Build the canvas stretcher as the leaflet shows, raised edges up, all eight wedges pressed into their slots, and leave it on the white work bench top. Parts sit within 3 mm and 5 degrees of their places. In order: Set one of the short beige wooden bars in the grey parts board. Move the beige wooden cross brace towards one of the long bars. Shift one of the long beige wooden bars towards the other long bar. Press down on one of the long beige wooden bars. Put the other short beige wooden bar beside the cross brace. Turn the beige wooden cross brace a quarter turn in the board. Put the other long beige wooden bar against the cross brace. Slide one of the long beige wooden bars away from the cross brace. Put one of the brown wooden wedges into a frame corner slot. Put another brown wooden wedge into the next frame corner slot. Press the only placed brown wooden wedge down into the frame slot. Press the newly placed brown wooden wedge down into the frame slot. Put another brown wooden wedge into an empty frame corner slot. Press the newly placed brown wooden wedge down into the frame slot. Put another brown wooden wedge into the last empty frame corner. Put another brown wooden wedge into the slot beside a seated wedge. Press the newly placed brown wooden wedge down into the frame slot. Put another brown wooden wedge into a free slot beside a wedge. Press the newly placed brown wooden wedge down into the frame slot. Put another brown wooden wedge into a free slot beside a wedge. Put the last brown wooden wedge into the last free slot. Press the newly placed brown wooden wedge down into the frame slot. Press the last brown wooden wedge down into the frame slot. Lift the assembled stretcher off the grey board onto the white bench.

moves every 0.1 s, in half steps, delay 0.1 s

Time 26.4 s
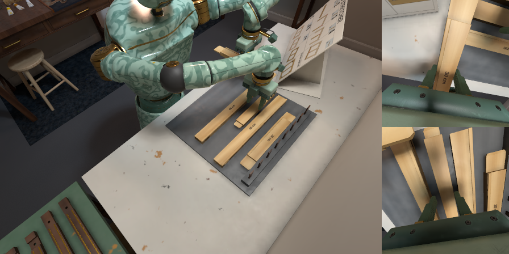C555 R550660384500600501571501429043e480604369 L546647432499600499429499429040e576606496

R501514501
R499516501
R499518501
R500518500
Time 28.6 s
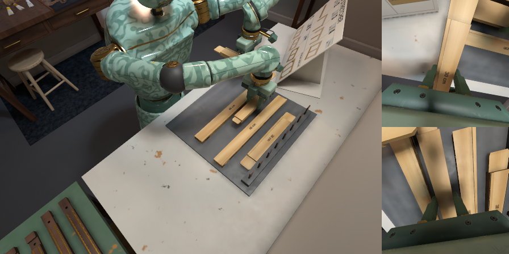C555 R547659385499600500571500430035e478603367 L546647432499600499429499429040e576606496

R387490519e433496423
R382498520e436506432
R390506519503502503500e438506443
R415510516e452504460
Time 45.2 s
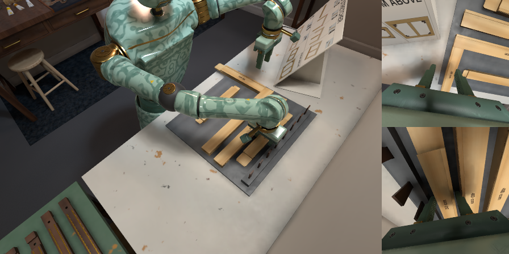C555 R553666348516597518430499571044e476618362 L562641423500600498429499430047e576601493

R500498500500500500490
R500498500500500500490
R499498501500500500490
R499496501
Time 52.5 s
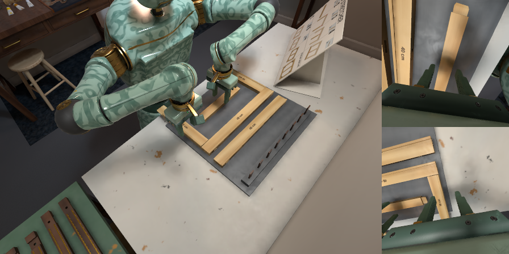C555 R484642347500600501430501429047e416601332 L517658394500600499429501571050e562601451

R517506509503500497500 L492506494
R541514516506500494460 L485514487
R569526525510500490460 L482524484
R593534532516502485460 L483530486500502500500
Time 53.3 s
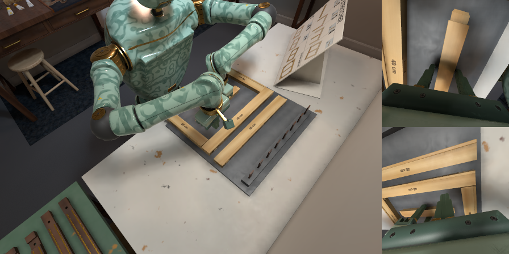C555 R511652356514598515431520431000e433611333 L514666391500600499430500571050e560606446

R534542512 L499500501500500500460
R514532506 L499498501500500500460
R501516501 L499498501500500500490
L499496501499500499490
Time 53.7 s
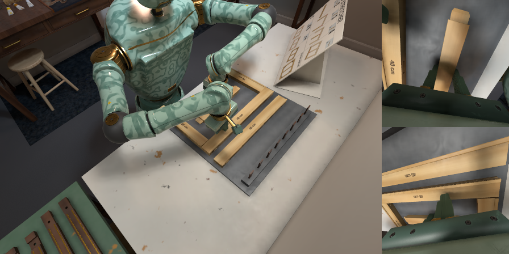C555 R518660358517597518432525432000e439618335 L514667391499600499430500571035e560606446

L500484500499500499490
L500468500500498500500
L499462501500492500500
L497464506500484500500
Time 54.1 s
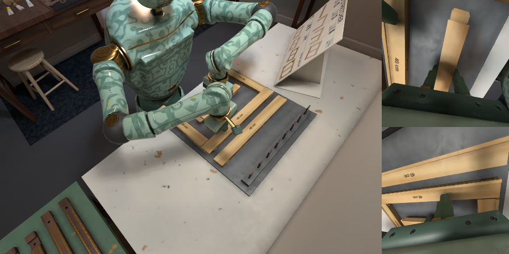C555 R518660358518597518432525432000e439618334 L514663391500600498429501570035e560604447

L494470508500460500500
L491480514500434500500e504506504
L489490517500416500500e507516504
L490496518500410500500e506518503
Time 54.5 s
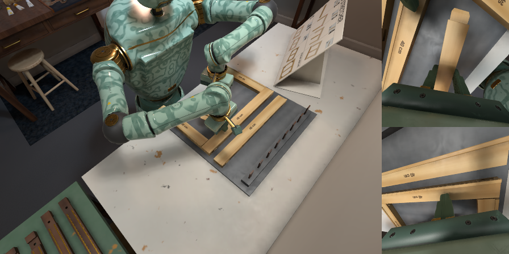C555 R518660358518597518432525432000e439618334 L513658393500600498409501542035e560603448

L490498518500408500500e506524500
L489498520500408500500e506524500
L489500520501408501500e504520501
L487500518500410500500e503520500
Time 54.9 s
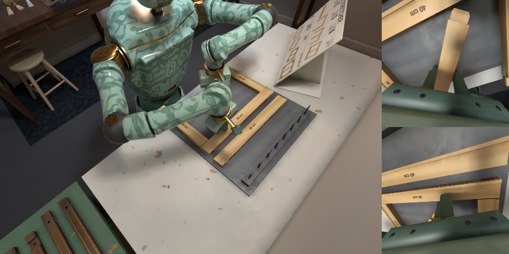C555 R518661358518597518432525432000e439618334 L511657396500600498403499476035e562607448

L490510515500422500500
L493522513500440500500
L496526507501466501500
L496524504500486500500
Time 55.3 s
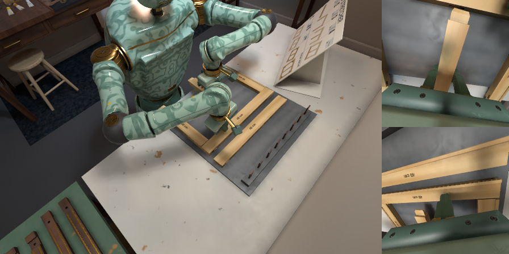C555 R518661358518597518432525432000e439618334 L509660399500600498427499432035e562613448

L497514503
hold
hold
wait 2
R500504500501500499500 L507510493
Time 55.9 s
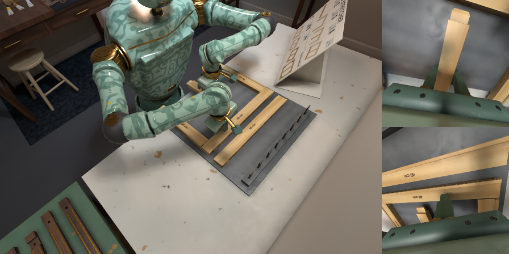C555 R518660358518597518432525432000e439618334 L509663399500600498429499430035e563615448

R500508497503500500500 L513518487501500499500
R500510497 L511518489
R500508500 L506510494500500500500
R499504501 L507504493
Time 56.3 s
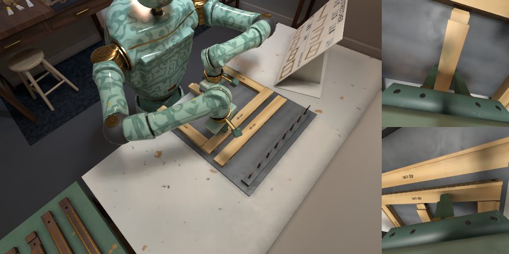C555 R518662357518597519432526432000e438619334 L511666397500600499429500430035e562617448

L513500490
L516498485
L516496485
L513496487
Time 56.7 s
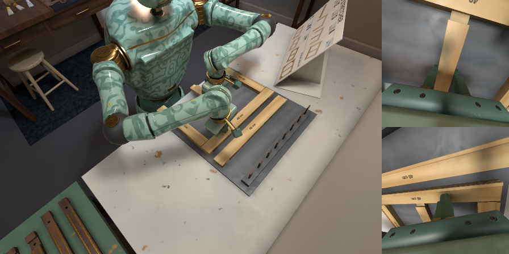C555 R518662357518597519432526432000e438619334 L513667395500600499429499430035e563617448

L507498493499500499500
L503498497
hold
hold
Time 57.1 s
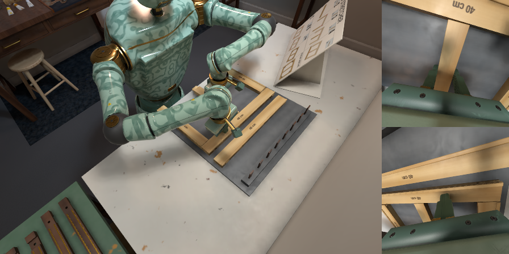C555 R518662357518596519432526432000e438619334 L515667393500600499429499430035e562616448

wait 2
R499492501 L500498500499500499510
R499480501 L500494500499500499508
R501468501499496499500 L500474500
R506466500496486499540 L500452503
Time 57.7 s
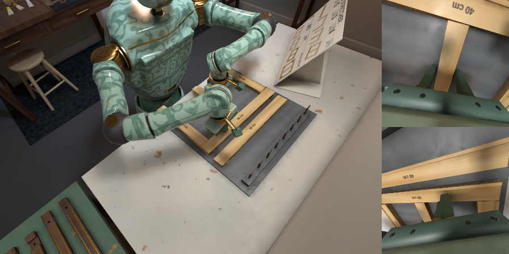C555 R518661357518597519432526432000e438619334 L515666393500600499429499430043e562616448

R516470499490462498540 L504446504
R528478497483440497540 L513452510
R537486498477422497522 L539456526
R538492496476414498500 L566456544
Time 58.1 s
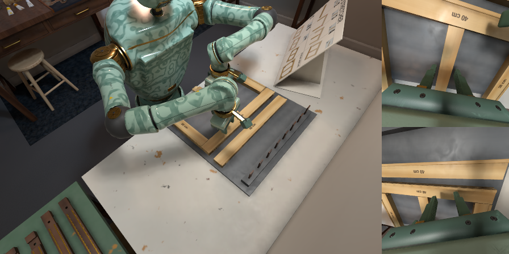C555 R521655357515597517451522415040e443612337 L516657394500600498429499430043e563610449

R540496495477408500500 L589458559
R541496493482406501500 L598464566
R541496493483406503500 L604470569500500500500
R540498495484408504500 L604472569
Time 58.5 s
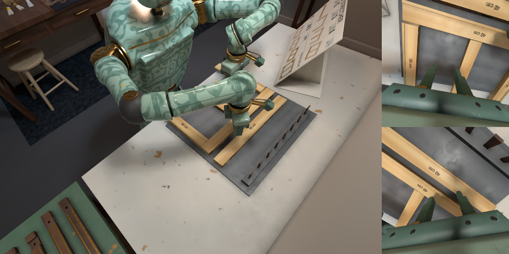C555 R530654355507599509513508401053e455605344 L533648405501600498429499430043e571604466

R534506497486420506500 L604472569500500500500
R527514499490436504500 L597474565
R517520497494460503500 L579478552500500500500
R506522497497482500500 L555484536
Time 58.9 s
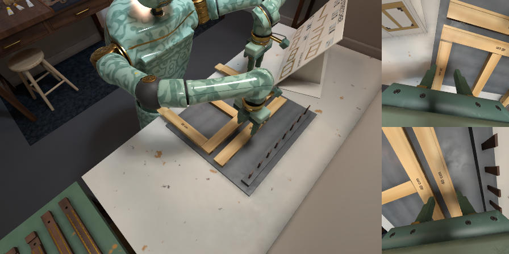C555 R537655355500600502564502424053e465602352 L555643418500600497429498430043e575601487

R500514500 L527492519
L508496506
hold
hold
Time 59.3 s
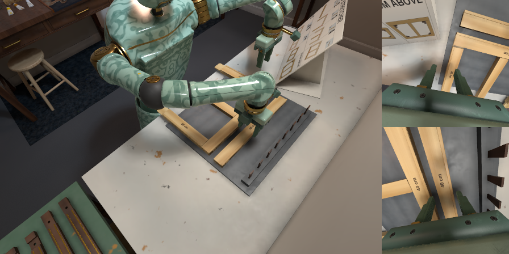C555 R538659354500600501570501429053e467604353 L562641423500600497429498430043e575601494

hold
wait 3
L497500500
hold
hold
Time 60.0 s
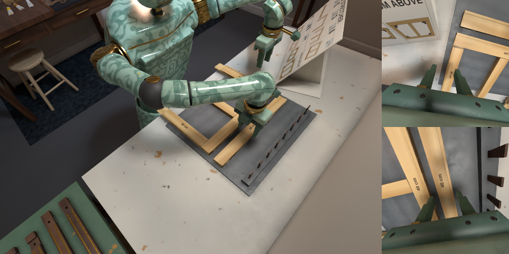C555 R538659354500600501570501429053e467603353 L562641423500600497429498430043e575601494

L499498501
R500502500
R500516500499500501500
R500530500
R500536500497498500500
R499534501
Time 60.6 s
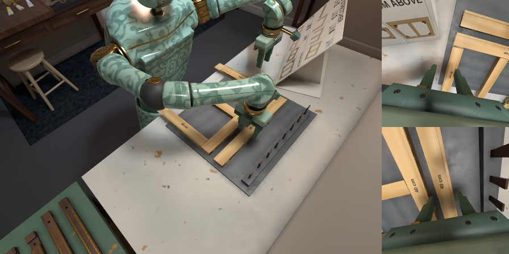C555 R538662354499600501570501429053e467605353 L562641423500600497429498430043e575601493

R499520501
R500506500500502500460
R500500500500500500460
R499498501500500500460
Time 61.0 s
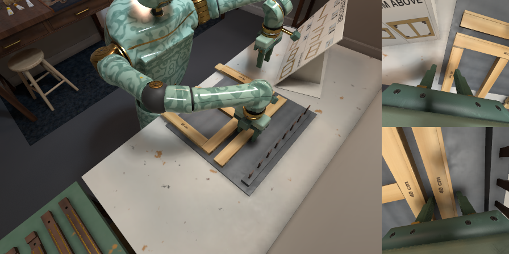C555 R538667354499600500571500429041e467608353 L562641423500600497429498430043e575601494

hold
hold
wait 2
R499484501
R499468501
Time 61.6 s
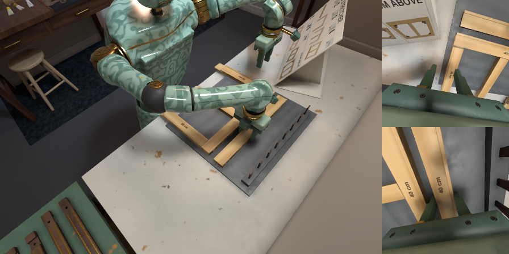C555 R538667354499600500571501429040e467608353 L562641423500600497429498430043e575601494

R493460507500504500500
R486464517501512499500
R463470542501530499500e469490474
R443476567500548500500
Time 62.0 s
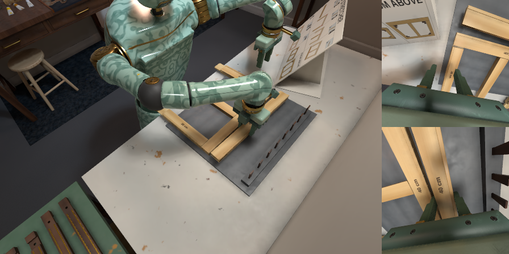C555 R536660356499600500566500425040e466604352 L562641423500600497429498430043e575601494

R427486586500560500500
R420494595501566499500
R420498595503570500500
R427498588503572500500
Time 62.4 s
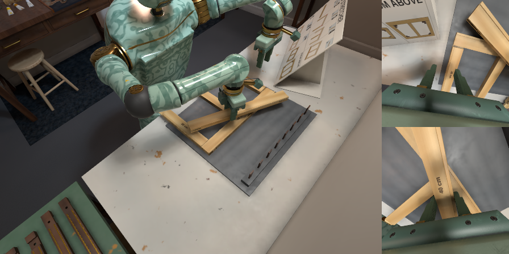C555 R522657374500600499527499404040e457604345 L562641423500600497429498430043e575601494

R451500570501578501500
R478500549501582501500
R503500534503586500500
R512500527501588499500
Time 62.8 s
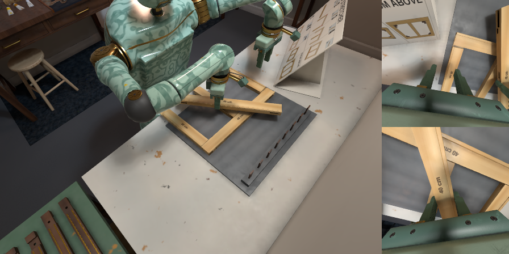C555 R514657387499600500470499404040e456607344 L562641423500600497429498430043e575601494

R517498520500588500500
R517498520500588500500 L499500499500504500506
R517498520499588499500e525526517 L492504483500520500500
R517498520499588499500 L483510463501538499500
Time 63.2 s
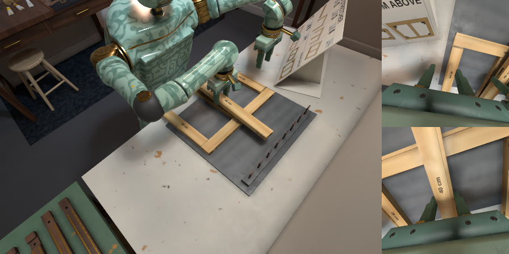C555 R517657391499600500419499442040e461611347 L562641422500600497427498432049e575600493

R511496523499588499500 L471518436500566497500
R501492533500588500500 L463524413500588497500
R477480551501588499500 L457528402501600499500
R453472569501590499500 L456530401500604500500
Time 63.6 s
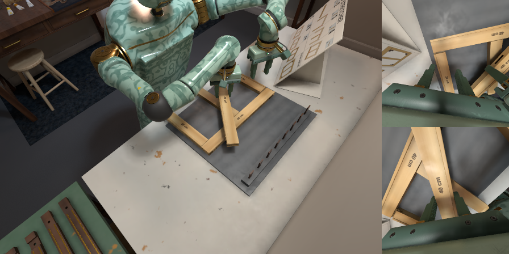C555 R519656397499600500400499503040e466615351 L556645408501600498403500477049e574600481

R437464581500588500500 L456530401499604499500
R434464584499584501500e527500527 L457530402499604499500
R446470567500566500500e524496527 L461532409499594499500
R461478546501544501500 L467536423499580499500
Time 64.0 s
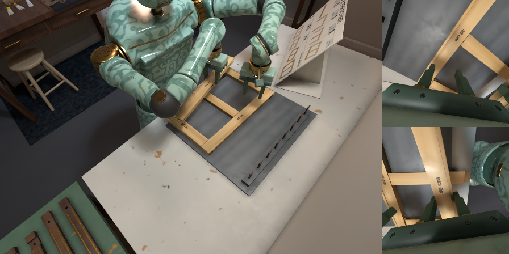C555 R507650413500600499420501560040e471617355 L546652387501600499412501548049e567599460

R479488524501522501500 L478536452500550500500
L489532477500524500500
L497516494
L500504500497502500500
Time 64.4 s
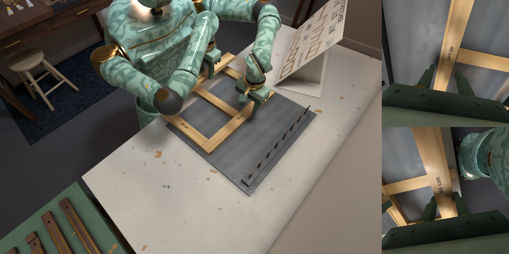C555 R504648417500600499430500571040e473618358 L542659379501600500432501573049e561602449

hold
R499498501500502500500
hold
hold
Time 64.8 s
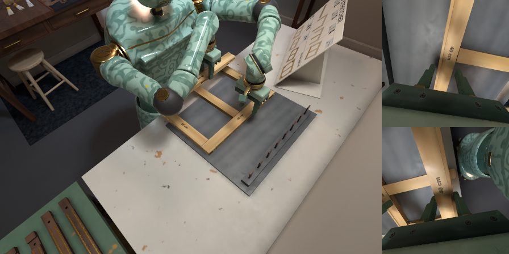C555 R503648417500600500430500572040e473618358 L543659379501600499432501573049e561603449

L499514501499498501500
L496528501
L499536501
L499532501
